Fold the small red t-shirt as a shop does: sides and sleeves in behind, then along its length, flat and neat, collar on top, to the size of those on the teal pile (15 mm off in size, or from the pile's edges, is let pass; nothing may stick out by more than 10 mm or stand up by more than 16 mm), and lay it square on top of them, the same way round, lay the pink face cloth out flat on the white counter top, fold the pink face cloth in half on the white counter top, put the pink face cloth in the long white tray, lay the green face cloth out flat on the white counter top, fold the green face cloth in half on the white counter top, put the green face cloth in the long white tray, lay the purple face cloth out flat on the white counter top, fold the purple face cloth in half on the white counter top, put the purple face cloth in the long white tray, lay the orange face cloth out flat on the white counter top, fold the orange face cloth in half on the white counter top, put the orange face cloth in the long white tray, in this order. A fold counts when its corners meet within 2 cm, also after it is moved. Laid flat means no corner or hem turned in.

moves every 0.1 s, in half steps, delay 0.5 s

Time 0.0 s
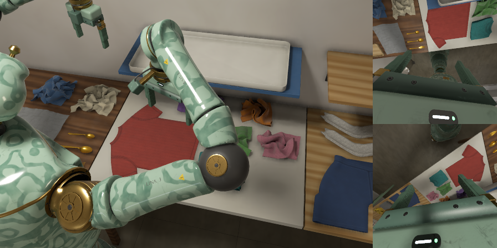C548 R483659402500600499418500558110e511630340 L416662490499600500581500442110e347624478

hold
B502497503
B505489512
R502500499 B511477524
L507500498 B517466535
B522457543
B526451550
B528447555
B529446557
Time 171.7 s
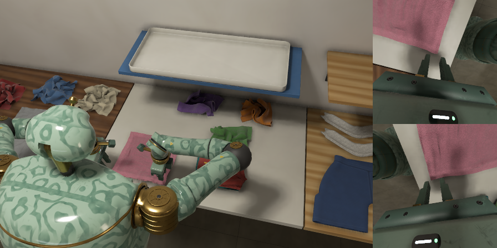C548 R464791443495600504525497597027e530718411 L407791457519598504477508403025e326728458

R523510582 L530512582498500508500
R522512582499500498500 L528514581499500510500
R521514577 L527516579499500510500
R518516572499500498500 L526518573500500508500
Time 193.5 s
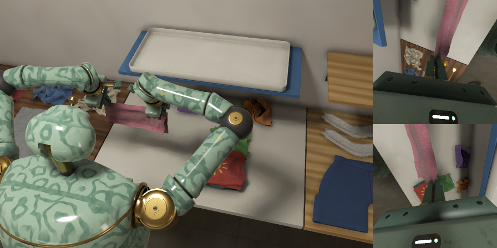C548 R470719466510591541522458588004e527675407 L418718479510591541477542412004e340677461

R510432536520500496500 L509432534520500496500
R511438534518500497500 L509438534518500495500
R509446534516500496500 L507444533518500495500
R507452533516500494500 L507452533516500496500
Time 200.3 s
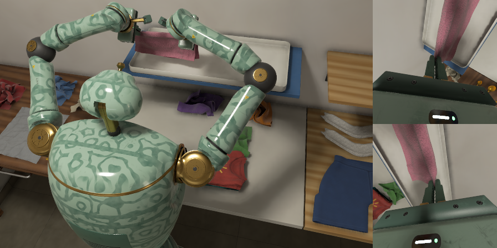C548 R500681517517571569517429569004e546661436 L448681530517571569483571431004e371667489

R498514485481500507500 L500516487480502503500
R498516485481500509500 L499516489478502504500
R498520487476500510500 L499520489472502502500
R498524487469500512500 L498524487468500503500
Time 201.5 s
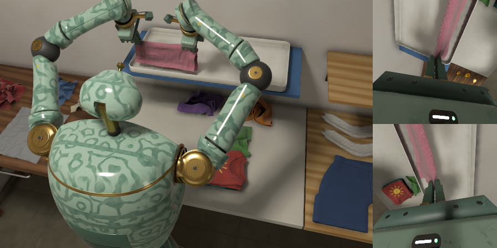C548 R499692512502594535526465590004e543663441 L448691526515594532479534409004e375668490

R504524520487498509500 L504524520485502500500
R506522521490498505500 L504524520487502500500
R506522521491498503500 L506522521489502501500
R504520520491498503500 L504520520491500502500
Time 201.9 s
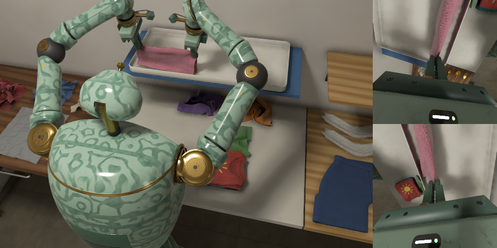C548 R500698514493598520527482595004e541667445 L448697527515598514477518404004e379671492

R504520520491500502500 L504522520493500502500
R506520521493500502500 L504520520493502502500
R506518521496500501500 L506520521493502502500
R506520521496498501500 L506520521495500503500
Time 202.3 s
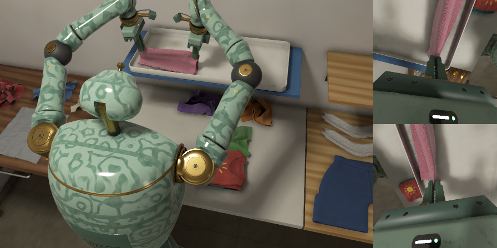C548 R501703518489599512526492596004e537669449 L449702532516599504476508403004e383675493

R504520520 L506522521498500501500
R504520522498500501500 L504522520498500501500
R504520520 L504522520
R506522521498500499500 L504520520498500499500
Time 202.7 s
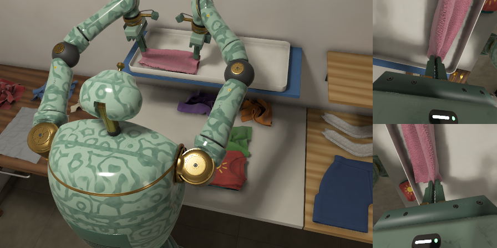C548 R502707523487599506526497597004e533672453 L450706536514599499475503403004e390677494

R506520521498500499500 L504520520
R504518520 L505520518
R503512511 L503512511499500502500
L501504502
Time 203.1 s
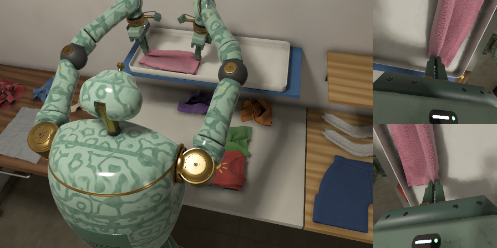C548 R503712528486599504525499597004e528674457 L452711541514599497475501403004e395680494

hold
hold
R501496504502500501500 L501496504502500499500
R503494509504500499500 L502492509504500499500
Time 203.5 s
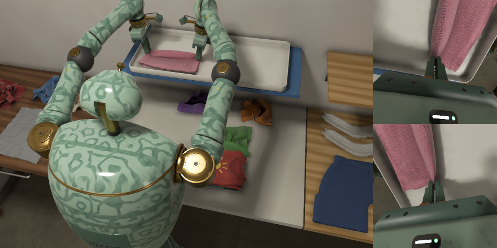C548 R504716532487599503525500597004e524677460 L453715545514599496475500403004e401682494

R503494511507500498500 L502492513507500498500
R502494513507502498500 L504494514507498498500
R504496516509502498500 L502498515509498498500
R504500516509502497500 L504500514509498497500
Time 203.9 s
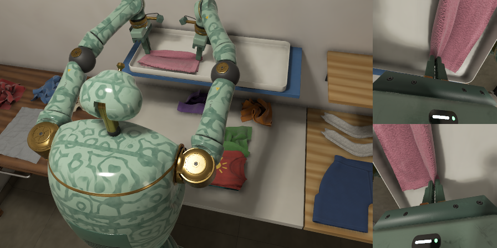C548 R504715532487599504525499597004e524677460 L453715545514599497475501403004e401682494

R506502516511502497500 L504502516511498497500
R504502514511502497500 L504502516511498497500
R503502509 L503502509509500498500
hold
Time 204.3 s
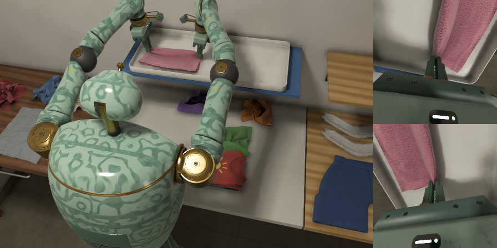C548 R505714535488599510526494596004e523677460 L453714548515599503476506403004e402682493

R500500500502500499500
hold
hold
hold
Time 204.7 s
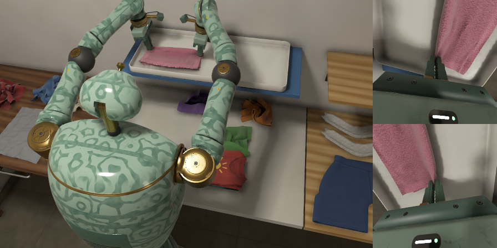C548 R506715538490598516527487596004e525678460 L454714551517598509477513404004e400683494

hold
R497478491 L497478491
R494456479 L495456482
R492446471 L492446472
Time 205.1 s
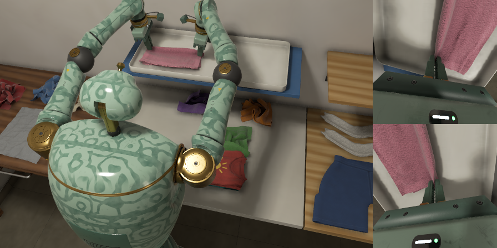C548 R506715538490598517527486595004e525678459 L454714551517598510477514404004e399683494

R493450469 L491448468
R493454469 L491454468
R491456466 L491456468
R491458462 L491456462
R490458457 L490458457
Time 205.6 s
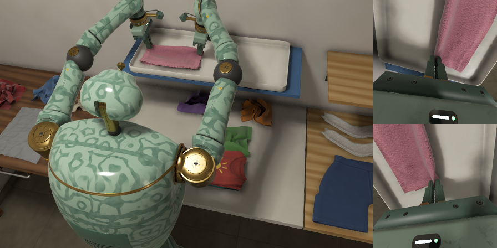C548 R505710536490598517527486595004e526674457 L454709549517598510477514404004e398679494

R488462455 L488462455
R489470453 L488468455500500500500
R489476453 L487474452
R488480450 L488480450
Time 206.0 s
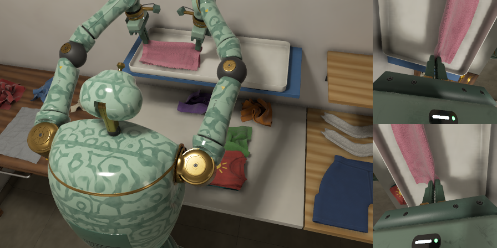C548 R504700529490598517527486595004e529668453 L452700543517598510477514404004e393674492

R485484445 L486484448
R486488448 L486488450500500500500
R491494466 L491494466
R497500489
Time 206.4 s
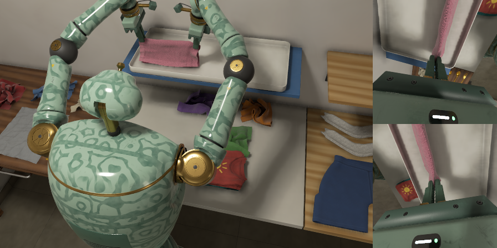C548 R501693520490598517527486595004e535664447 L450692533517598510477514404004e385669491

R501512504498500499500 L501512504498500499500
R503522511498500501500 L503524511498500499500
R504524516498498501500 L503526518498500501500
R506520521498498501500 L504520520498500501500
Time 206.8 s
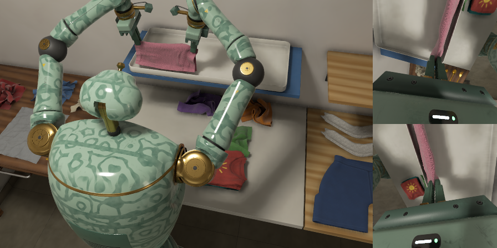C548 R499690510490598517527486595004e540662442 L447690523517598510477514404004e378667489

R508516528498500499500 L507516525498500501500
R509514532498500499500 L508514529496500501500
R507514531496500501500 L507514531
R507514531 L507514531498502501500
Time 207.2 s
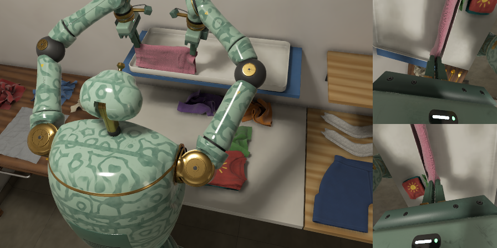C548 R499694511489598515527488596004e540664444 L447693524517598509477513403004e379669491

R508516529498500501500 L508516529498502501500
R508518528496500501500 L508520528496500501500
R508518528 L507520527
R507520527498500499500 L507522527498500501500
